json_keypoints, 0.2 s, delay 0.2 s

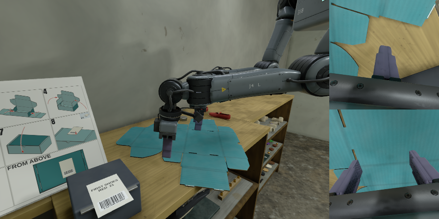R 465 -14 67, 9 1 -100, -7 100 0, 90. L 563 262 62, 8 0 -100, -7 100 -1, 0. Base. Camera 478 735 349, 18 -94 -28, -98 -18 -1
{"right": {"points": [455.0, -14.6, 186.7, 469.4, -68.5, 67.1, 461.5, 41.1, 67.2]}, "left": {"points": [553.0, 262.2, 181.4, 562.5, 272.1, 61.8, 563.9, 252.2, 61.9]}, "base": [0.0, 0.0, 0.000]}

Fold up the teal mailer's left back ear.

{"right": {"points": [455.4, -14.1, 186.8, 469.9, -68.2, 67.3, 462.0, 41.4, 67.2]}, "left": {"points": [553.2, 262.8, 181.8, 562.8, 272.5, 62.2, 564.2, 252.6, 62.3]}, "base": [-22.8, 31.8, -0.114]}
